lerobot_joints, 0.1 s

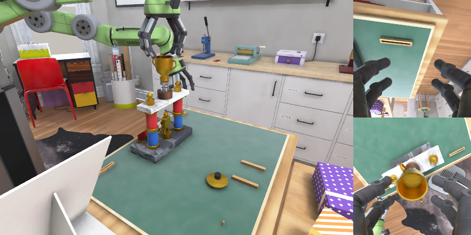R joints -10 22 75 18 66 -155 -132, 592 -110 329, 0 0 -100, -88 -47 0, 61, tips 19 -39 146, 18 39 147, -18 39 147, -18 -38 147. L joints 1 6 61 22 35 -79 -100, 669 151 113, 38 -20 -90, 48 88 0, 68, tips 18 42 146, 18 -42 146, -18 -42 147, -18 42 146. Torso joints 833. Base. Camera 621 -734 424, 1 90 -45, 100 -2 -1
{"right_j1.pos": -9.7, "right_j2.pos": 21.8, "right_j3.pos": 75.5, "right_j4.pos": 18.2, "right_j5.pos": 66.2, "right_j6.pos": -155.0, "right_j7.pos": -132.1, "right_grip.pos": 49, "right_thumb_x.pos": 18.9, "right_thumb_y.pos": -38.6, "right_thumb_z.pos": 146.4, "right_index_x.pos": 18.4, "right_index_y.pos": 38.6, "right_index_z.pos": 146.6, "right_middle_x.pos": -18.4, "right_middle_y.pos": 39.4, "right_middle_z.pos": 146.6, "right_ring_x.pos": -18.4, "right_ring_y.pos": -38.4, "right_ring_z.pos": 146.5, "left_j1.pos": 0.6, "left_j2.pos": 5.8, "left_j3.pos": 61.3, "left_j4.pos": 21.8, "left_j5.pos": 35.4, "left_j6.pos": -78.6, "left_j7.pos": -99.7, "left_grip.pos": 54, "left_thumb_x.pos": 18.0, "left_thumb_y.pos": 41.8, "left_thumb_z.pos": 146.3, "left_index_x.pos": 18.4, "left_index_y.pos": -41.9, "left_index_z.pos": 146.2, "left_middle_x.pos": -18.4, "left_middle_y.pos": -41.9, "left_middle_z.pos": 146.6, "left_ring_x.pos": -18.4, "left_ring_y.pos": 41.7, "left_ring_z.pos": 146.5, "t1.pos": 833.2, "forward.pos": 0.0, "left.pos": 0.0, "turn_left.pos": 0.0}

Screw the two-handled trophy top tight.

{"right_j1.pos": -9.7, "right_j2.pos": 21.9, "right_j3.pos": 72.1, "right_j4.pos": 23.3, "right_j5.pos": 71.0, "right_j6.pos": -160.3, "right_j7.pos": -152.0, "right_grip.pos": 48, "right_thumb_x.pos": 18.9, "right_thumb_y.pos": -38.0, "right_thumb_z.pos": 146.4, "right_index_x.pos": 18.4, "right_index_y.pos": 38.9, "right_index_z.pos": 146.6, "right_middle_x.pos": -18.4, "right_middle_y.pos": 40.0, "right_middle_z.pos": 146.5, "right_ring_x.pos": -18.4, "right_ring_y.pos": -39.3, "right_ring_z.pos": 146.5, "left_j1.pos": 0.6, "left_j2.pos": 5.8, "left_j3.pos": 61.4, "left_j4.pos": 21.8, "left_j5.pos": 35.4, "left_j6.pos": -78.6, "left_j7.pos": -99.7, "left_grip.pos": 54, "left_thumb_x.pos": 18.0, "left_thumb_y.pos": 42.0, "left_thumb_z.pos": 146.3, "left_index_x.pos": 18.4, "left_index_y.pos": -42.4, "left_index_z.pos": 146.2, "left_middle_x.pos": -18.4, "left_middle_y.pos": -41.9, "left_middle_z.pos": 146.7, "left_ring_x.pos": -18.4, "left_ring_y.pos": 42.1, "left_ring_z.pos": 146.5, "t1.pos": 833.2, "forward.pos": 0.0, "left.pos": 0.0, "turn_left.pos": 0.0}
